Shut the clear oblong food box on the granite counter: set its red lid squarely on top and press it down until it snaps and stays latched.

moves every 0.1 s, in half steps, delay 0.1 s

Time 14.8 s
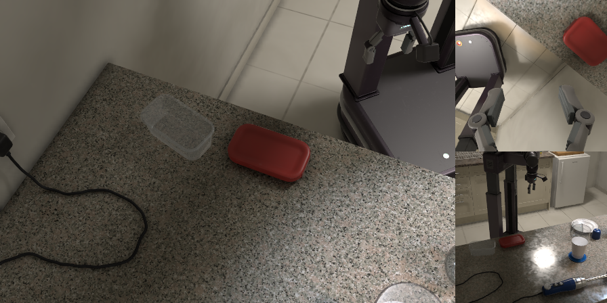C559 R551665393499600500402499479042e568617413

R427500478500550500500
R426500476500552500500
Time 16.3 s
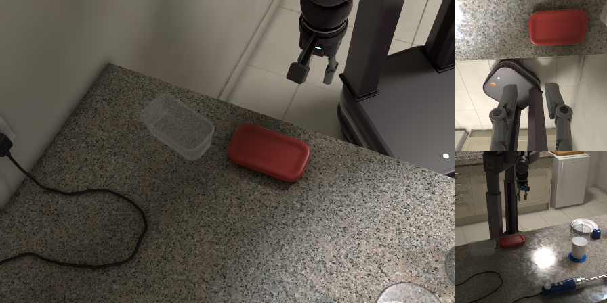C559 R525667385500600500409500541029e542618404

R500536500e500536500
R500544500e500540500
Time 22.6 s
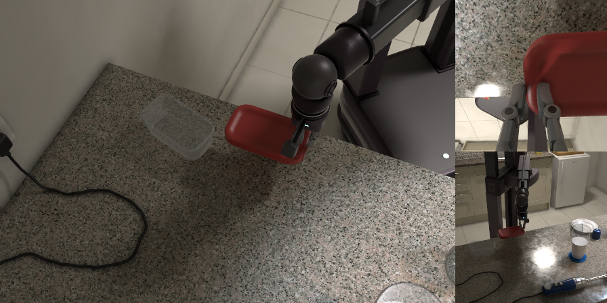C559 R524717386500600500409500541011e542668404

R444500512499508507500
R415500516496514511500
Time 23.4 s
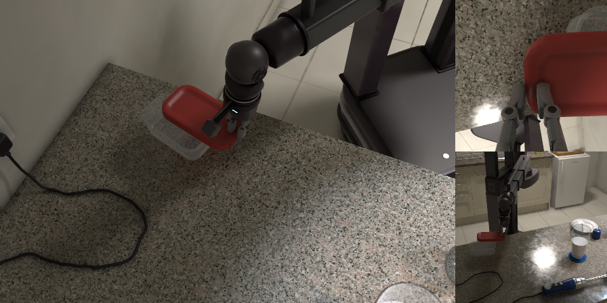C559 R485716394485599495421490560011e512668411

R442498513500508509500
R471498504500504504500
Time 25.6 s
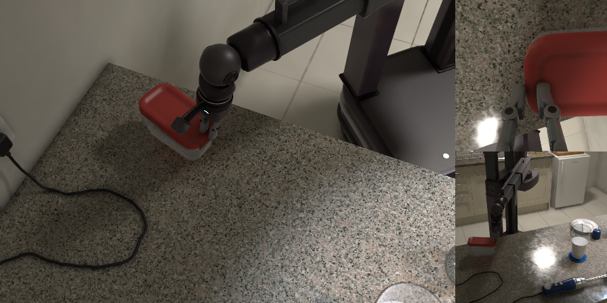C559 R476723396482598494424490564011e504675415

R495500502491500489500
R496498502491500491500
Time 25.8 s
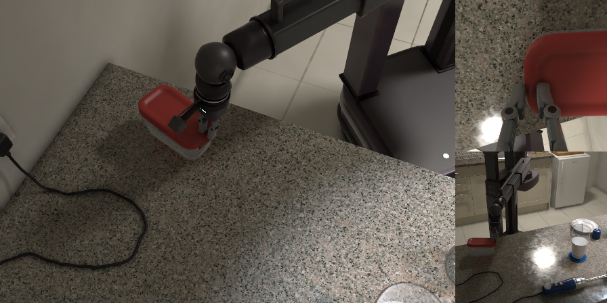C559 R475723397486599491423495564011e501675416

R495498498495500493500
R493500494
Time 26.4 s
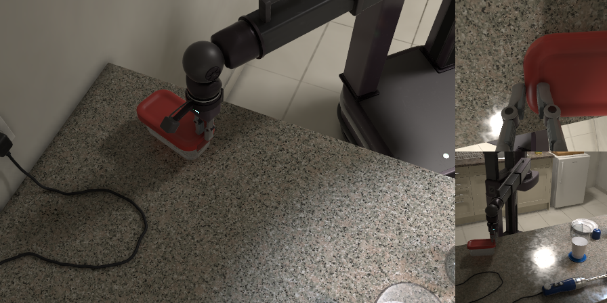C559 R473723396493599491423500564011e497675414

R498500495511500491500
R498500496511500491500
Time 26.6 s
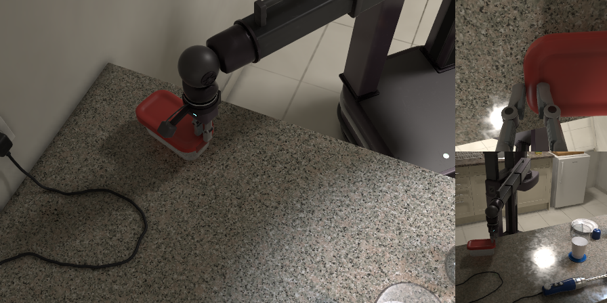C559 R473723395497600495423501564011e494674411

R499500498
hold
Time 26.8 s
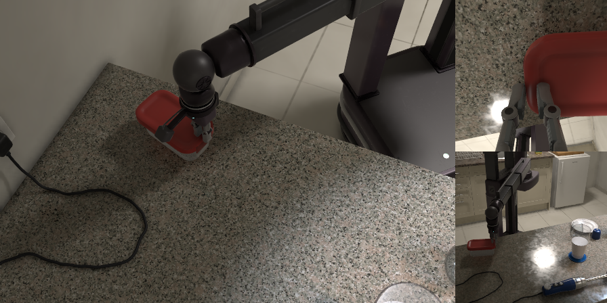C559 R473723395500600499423501564011e493674410

hold
R500500500500500500540
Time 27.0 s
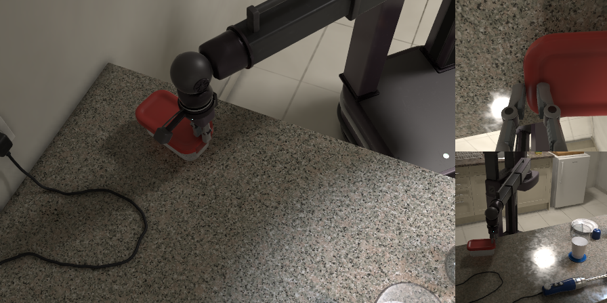C559 R473723395500600499423501564011e493674410

R499500498500500500540
R499500498500500500540
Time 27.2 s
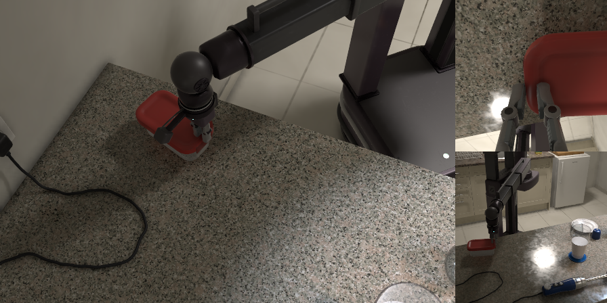C559 R472723395500600499423501564017e493674410

R500500500500500500540
R500500500500500500535
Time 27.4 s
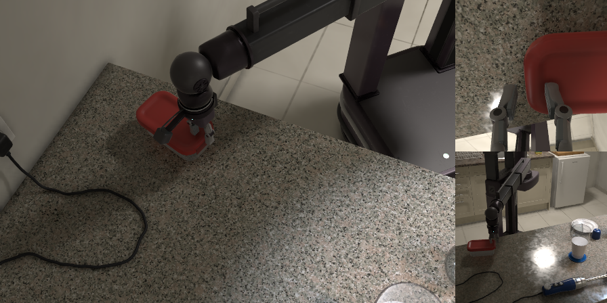C559 R472723395500600499423501564041e493674410

hold
hold
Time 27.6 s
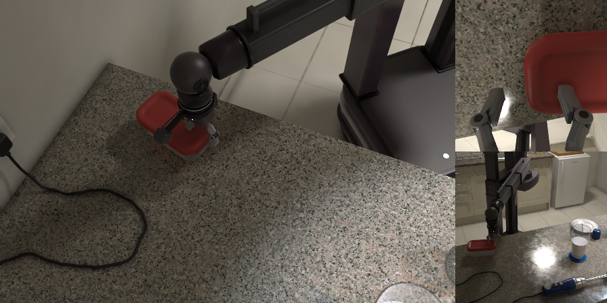C559 R472723395500600499423501564067e493674410

hold
R497500503
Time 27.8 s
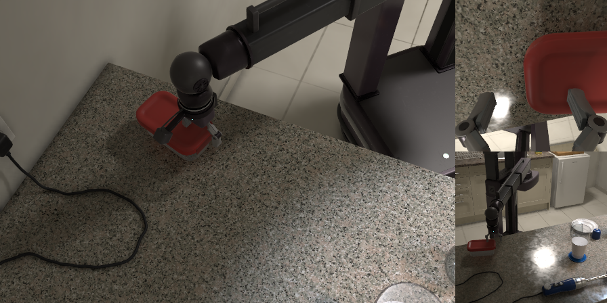C559 R472723395500600499423501564070e493674410

R471500524
R443500543
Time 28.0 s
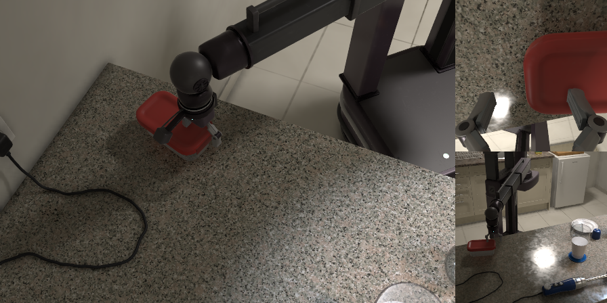C559 R472723395500600499423501564070e491674411

R428502554
R432502550
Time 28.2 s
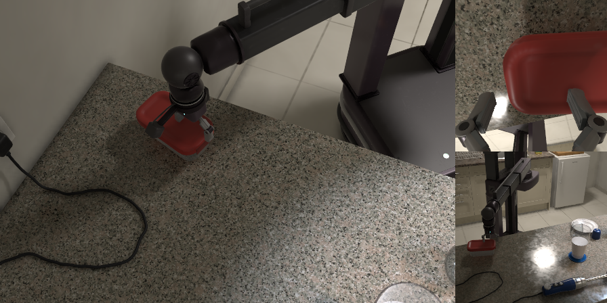C559 R464723401500600499423501564070e483675416

R459500531
R487498510
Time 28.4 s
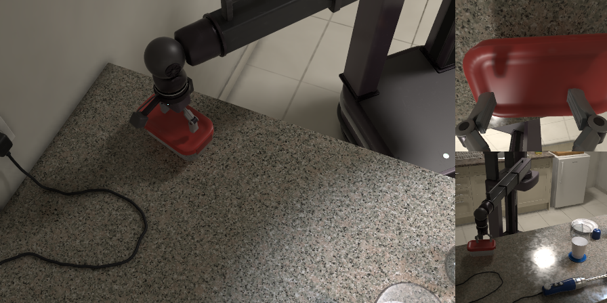C559 R457723406500600499423501564070e478675420

hold
hold
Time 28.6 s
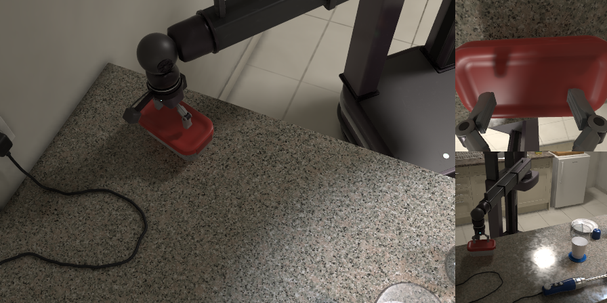C559 R457723406500600499423501564070e478674420

hold
hold
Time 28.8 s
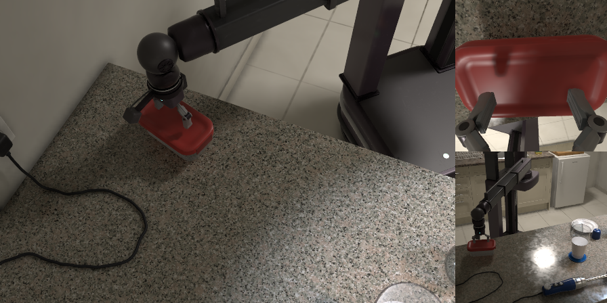C559 R457723407500600499423501564070e478674420

R500502500
R500504500
R500506500
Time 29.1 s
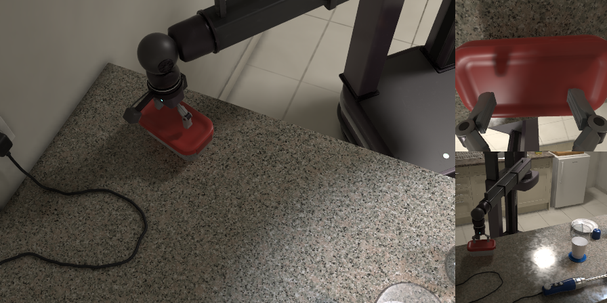C559 R457724407500600499423501564070e478675420

R500506500
R500506500
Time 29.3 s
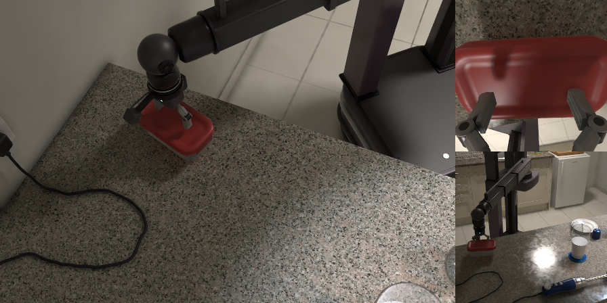C559 R457724407500600499423501564070e478676420

R500506500
R500508500
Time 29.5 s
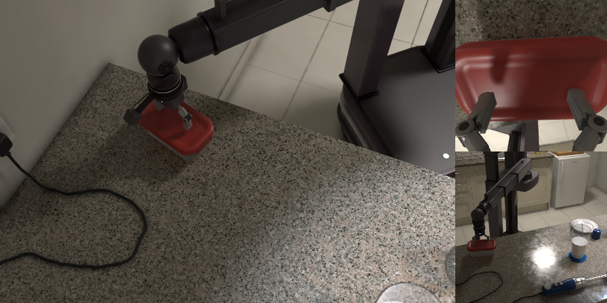C559 R457725407500600499423501564070e478676420

R502510499
R502510499
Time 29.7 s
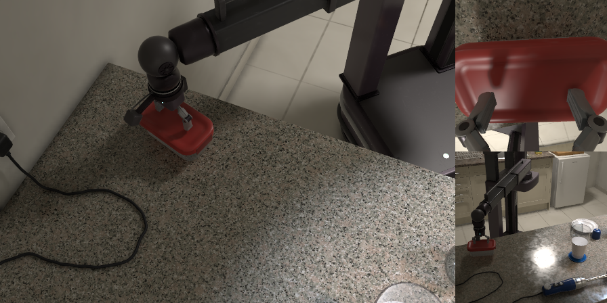C559 R457726407500600499423501564070e478677420

R499510498
R499510498
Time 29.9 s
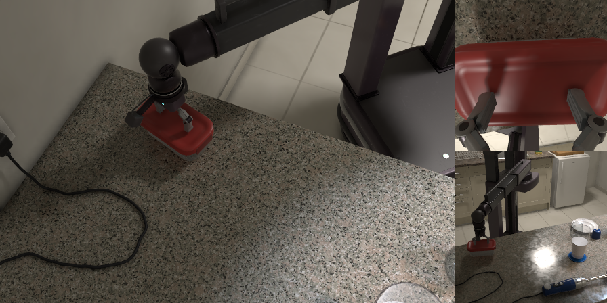C559 R457727407500600499423501564070e478679420

R500510500
R502510499
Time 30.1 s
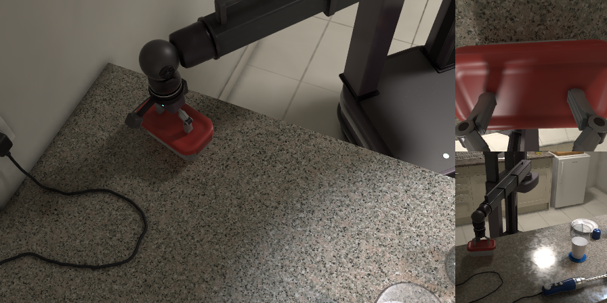C559 R457728407500600499423500564070e478679420

R500512500
R497504497e500498500
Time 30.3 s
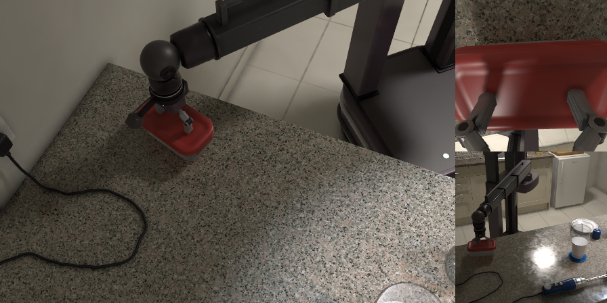C559 R457728407499600499423500564070e478680420

R496506495500500500500
R496506495500500500500
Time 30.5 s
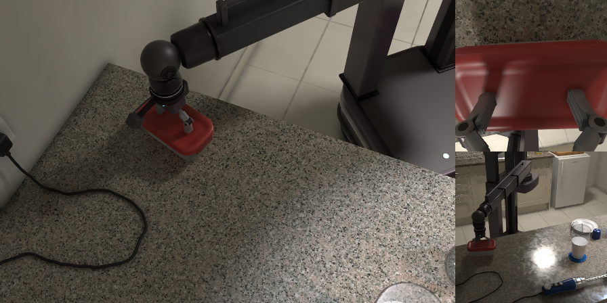C559 R457728407500600499423500564070e478680420

hold
hold
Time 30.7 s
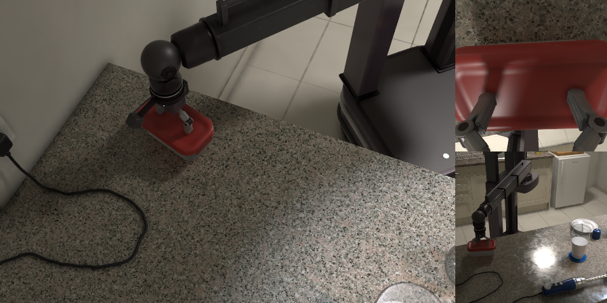C559 R457728407499600499423500564070e478680419

hold
R495496498e501490502
R495480498e501474502
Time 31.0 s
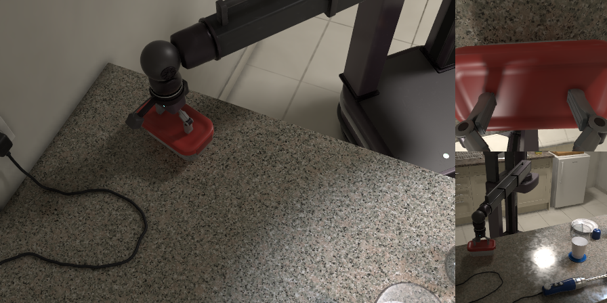C559 R457728407499600499423500564070e478679420

R497460497e500460500
R502442499e500454500
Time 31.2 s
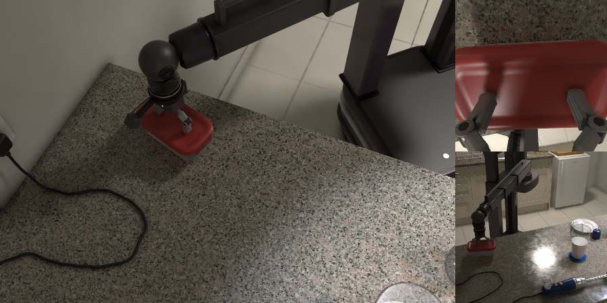C559 R456726406499600500423500564070e478675420

R502440499e500454500
R499442498e500454500
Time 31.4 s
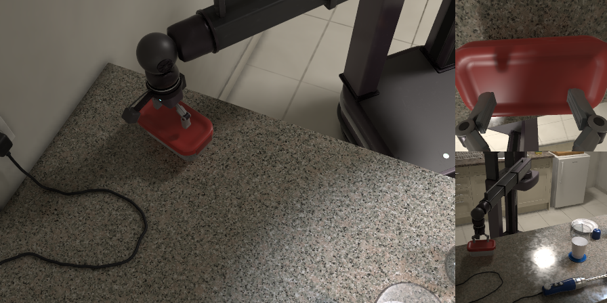C559 R456720406499600499423500564070e478670420

R500442500e500456500
R501442502e500456500
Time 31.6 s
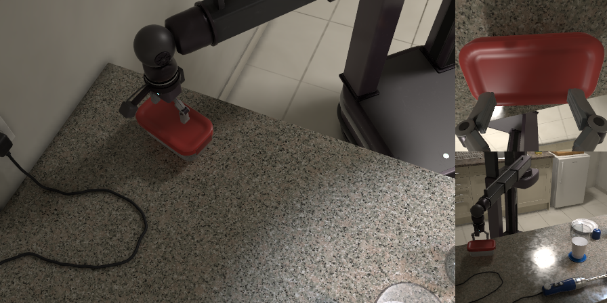C559 R456715406499600499423500564070e478665420

R500448500e501456502
R500462500e500462500
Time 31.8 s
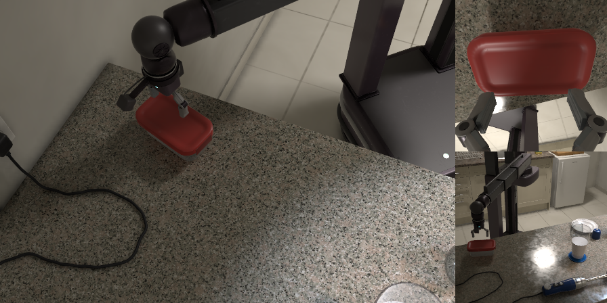C559 R456710406499600499423500564070e478660420

R502480499
hold
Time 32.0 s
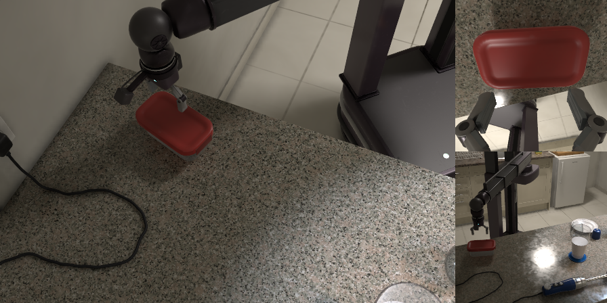C559 R456706406499600499423500564070e478657420

hold
hold
